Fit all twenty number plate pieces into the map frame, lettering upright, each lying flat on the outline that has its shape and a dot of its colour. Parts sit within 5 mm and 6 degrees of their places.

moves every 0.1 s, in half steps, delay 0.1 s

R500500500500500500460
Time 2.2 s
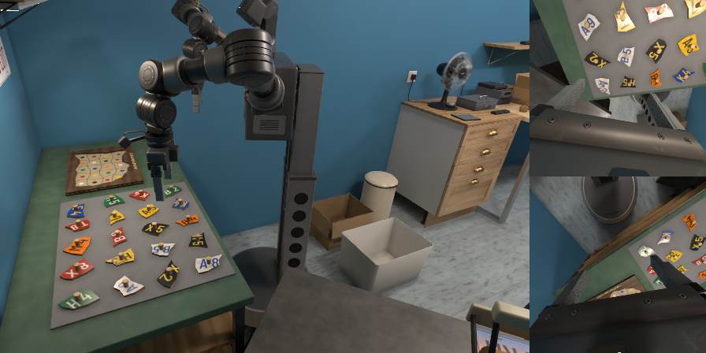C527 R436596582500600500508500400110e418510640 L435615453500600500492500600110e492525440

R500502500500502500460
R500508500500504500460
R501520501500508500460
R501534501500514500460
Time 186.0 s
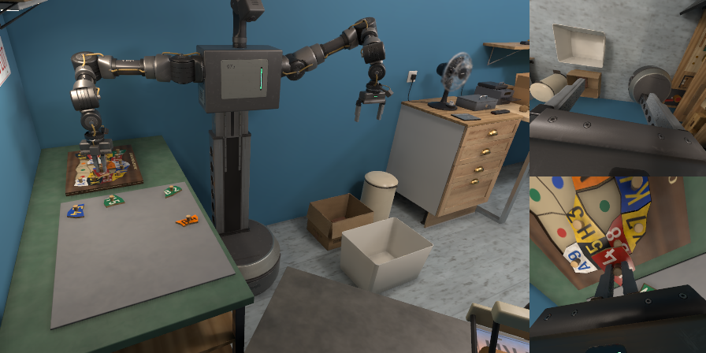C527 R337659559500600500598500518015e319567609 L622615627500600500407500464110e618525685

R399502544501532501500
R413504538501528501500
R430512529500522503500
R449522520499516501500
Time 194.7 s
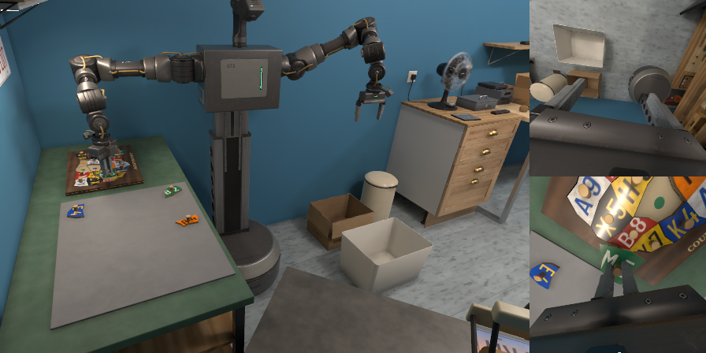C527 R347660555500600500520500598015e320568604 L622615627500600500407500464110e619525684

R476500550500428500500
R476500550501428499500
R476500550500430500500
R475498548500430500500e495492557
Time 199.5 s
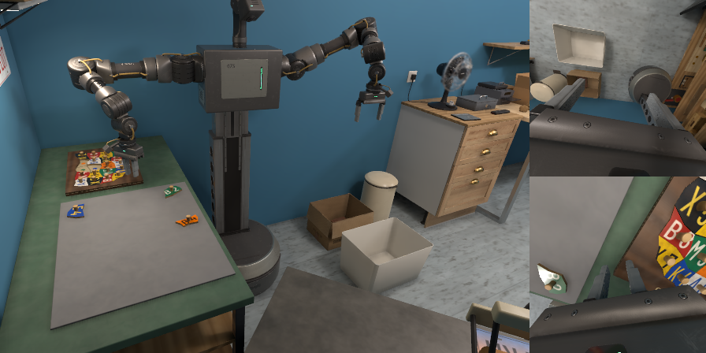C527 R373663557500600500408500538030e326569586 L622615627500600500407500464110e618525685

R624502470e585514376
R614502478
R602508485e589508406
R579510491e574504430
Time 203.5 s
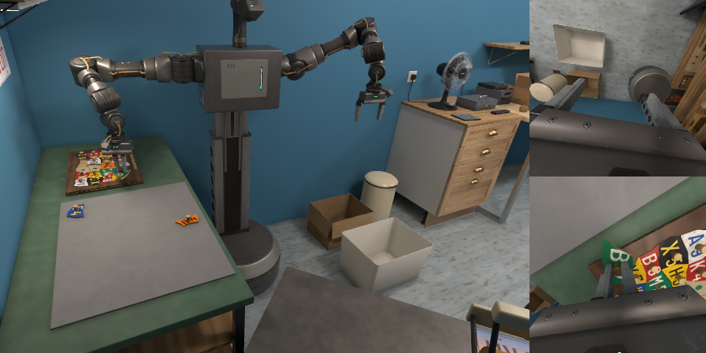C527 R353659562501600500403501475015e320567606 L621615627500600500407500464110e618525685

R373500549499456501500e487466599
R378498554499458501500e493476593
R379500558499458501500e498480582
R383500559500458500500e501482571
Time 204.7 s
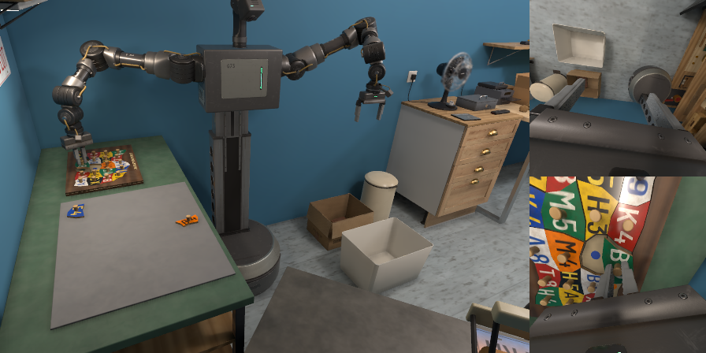C527 R305666586500600500433500426015e319559633 L622615627500600500407500464110e618525685

R501510501
hold
hold
hold
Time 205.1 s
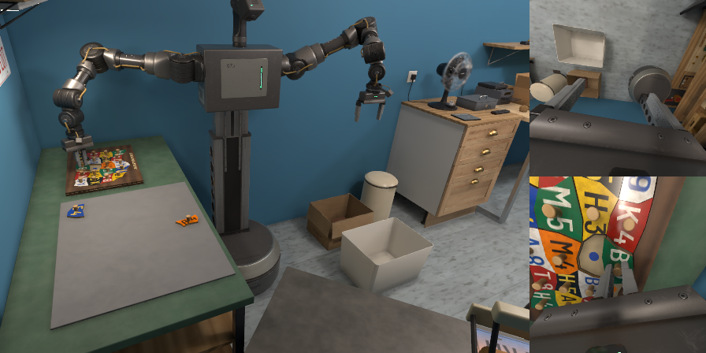C527 R305668586500600500433500426015e319561633 L622615627500600500407500464110e619525684

hold
R499502499500498500500
R499504499
R499508499
R500512500
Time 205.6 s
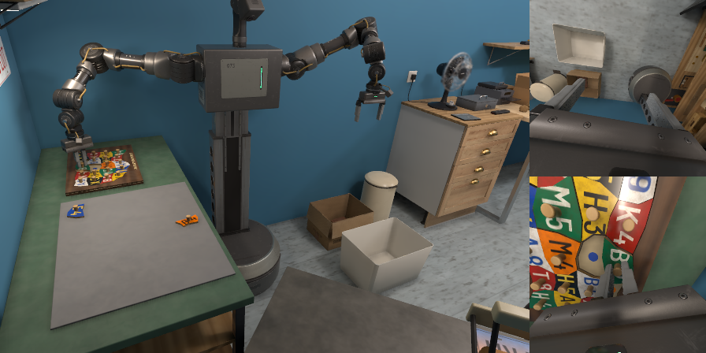C527 R305669586500600500434500425015e319561632 L622615627500600500407500464110e619525684

R499512499
R497510497
hold
R499502499
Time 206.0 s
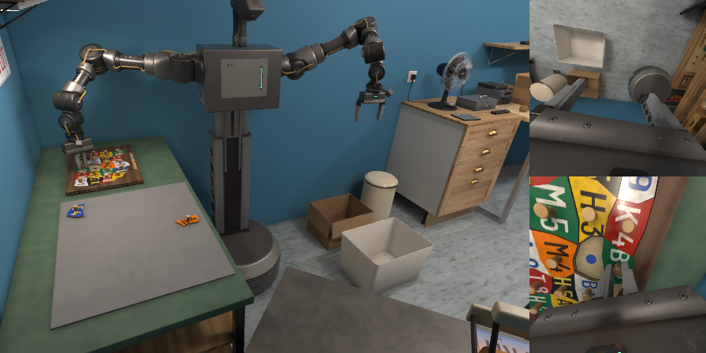C527 R304671586500600500434500425015e318562631 L622615627500600500407500464110e619525684

hold
hold
R499502499500500500515
hold
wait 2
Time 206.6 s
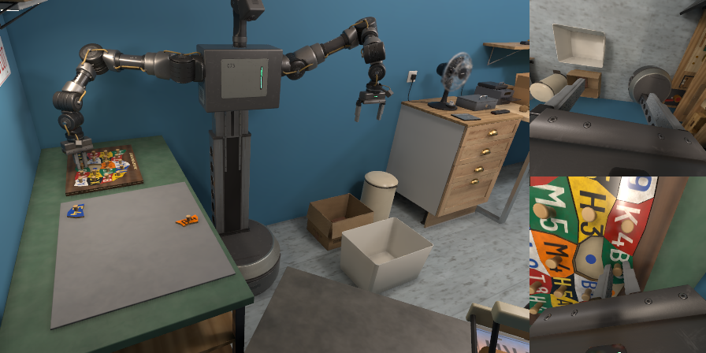C527 R304671585500600500434500425026e318562631 L622615627500600500407500464110e619525684

hold
hold
hold
hold
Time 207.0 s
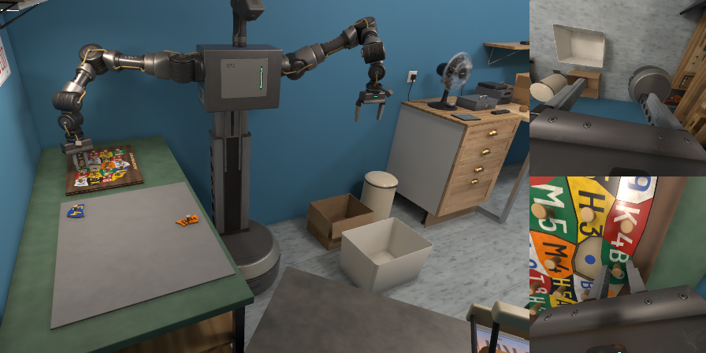C527 R304671585500600500434500425030e318563631 L622615627500600500407500464110e619525684

hold
R500492500
R500482500
R503470497
R506466489
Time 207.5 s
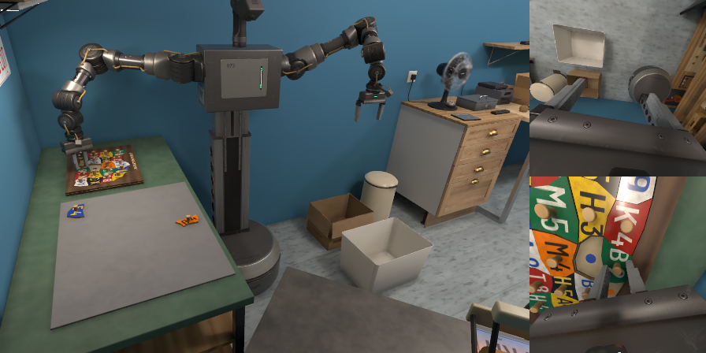C527 R304669585500600500434500425030e318561632 L622615627500600500407500464110e619525684

R511470474
R519478457
R526488436e498510456
R533494418e499518435
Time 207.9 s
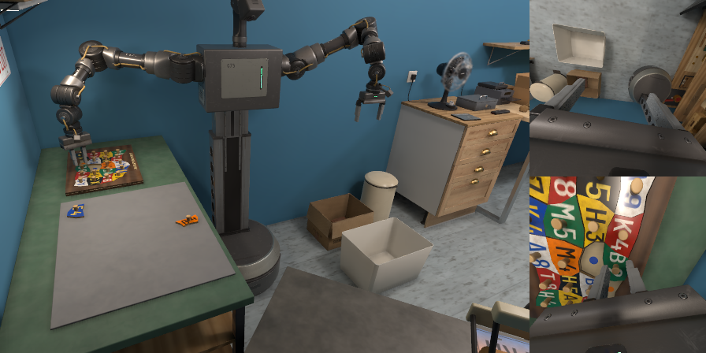C527 R307663579500600500434500425030e318560627 L622615627500600500407500464110e618525684

R543498396e501522419
R548498388e506520405
R551500382e513522395
R552500378e521524389
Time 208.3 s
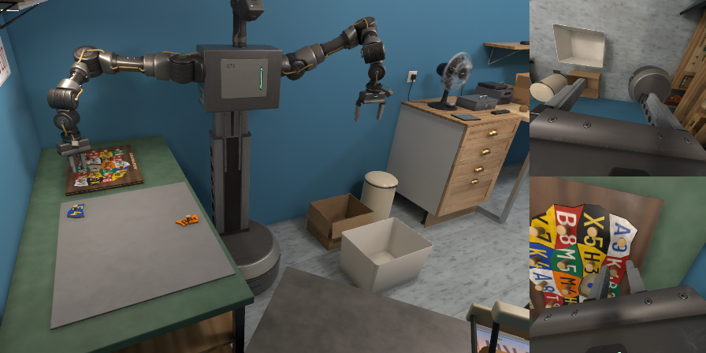C527 R314663562500600500434500425030e319563614 L622615627500600500407500464110e618525684

R551500376
R551500376
R551500379
R551502382
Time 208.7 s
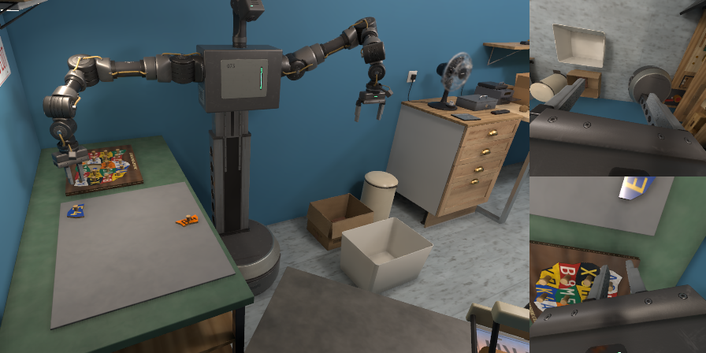C527 R324662537500600500434500425030e324568592 L622615627500600500407500464110e618525685

R547504392
R541508406
R532510425
R522510446
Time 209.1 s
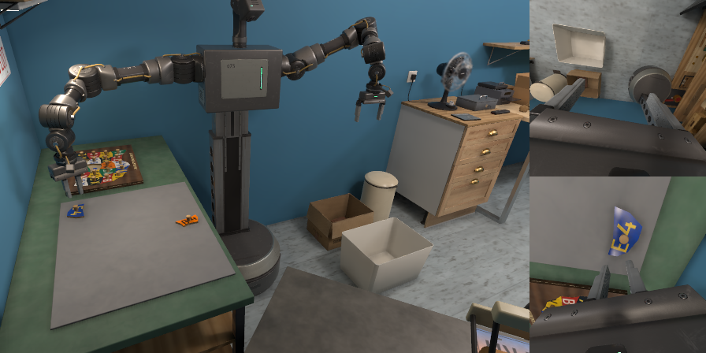C527 R333663515500600501434501425030e335573571 L622615626500600500407500464110e618525685

R514508466
R507506482
R501504493
hold
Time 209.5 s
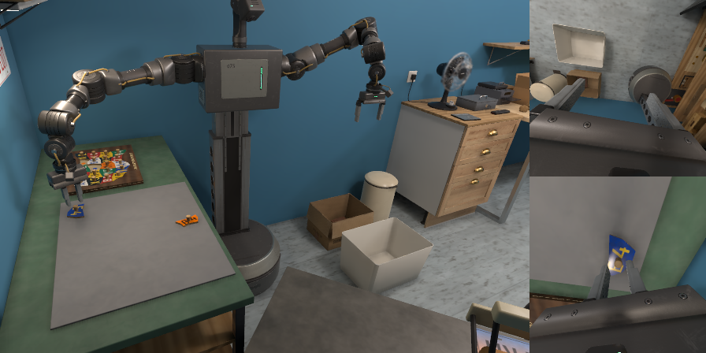C527 R337665506500600500434500425030e342575562 L622615627500600500407500464110e618525685

R500500500
hold
hold
R499512501
R497526503
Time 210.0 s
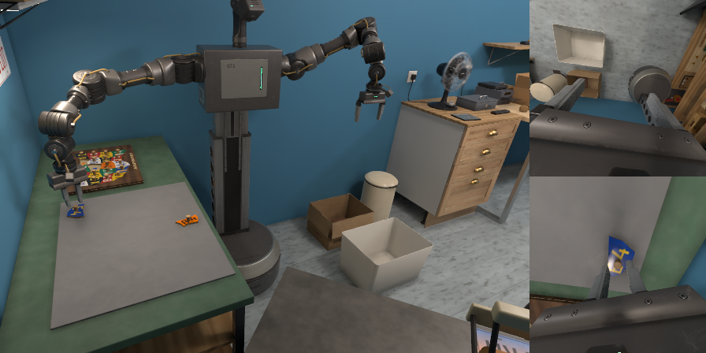C527 R337666506500600500434500425030e342575562 L622615627500600500407500464110e618525685

R499534504
R499532501500500500480
R500522500
R500510500
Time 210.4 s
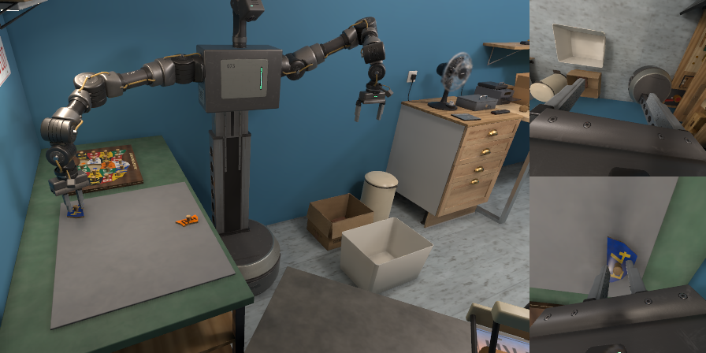C527 R336672506500600500434500425030e342578562 L622615627500600500407500464110e618525685

hold
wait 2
R500500500500500500495
hold
hold
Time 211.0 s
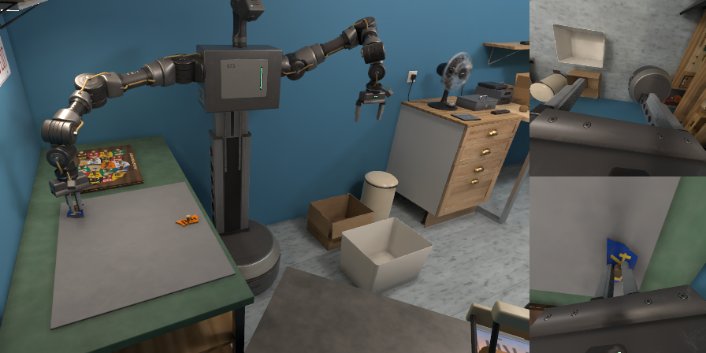C527 R336673506500600500434500425015e343578561 L622615627500600500407500464110e618525685

R500486500
R499472501
R499456504500502500500
R499448507500506500500
R497452514500514500500
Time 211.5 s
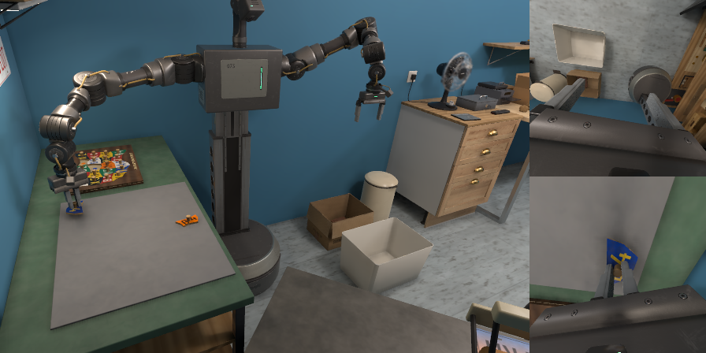C527 R336668507500600500434500425015e341576563 L622615626500600500407500464110e618525684

R495464523500524500500
R492478534500536500500
R488490544500546500500
R485496558501556499500
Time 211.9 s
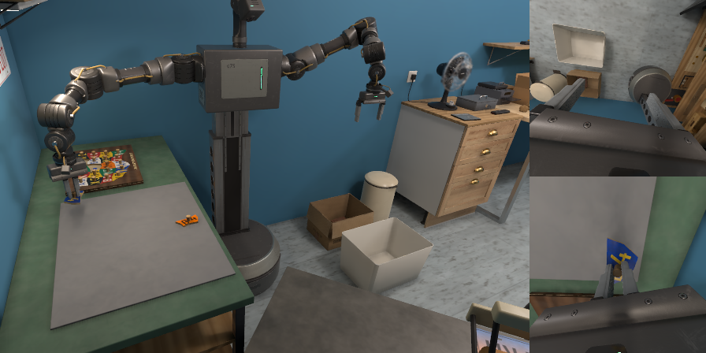C527 R335660511500600500423499437015e337573568 L622615627500600500407500464110e618525684

R484498562501562499500
R482500567500566500500
R484500565500566500500
R484498568500568500500
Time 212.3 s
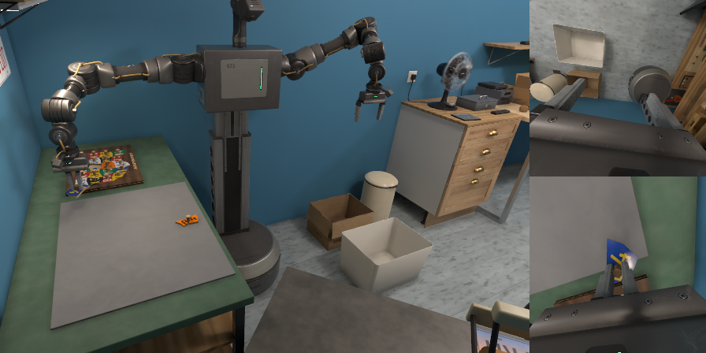C527 R332660523500600500404500474015e329570579 L622615627500600500407500464110e618525684

R482498567500568500500
R481500568500570500500e475490562 Le500500500
R482500567500568497500
R485500567500568497500
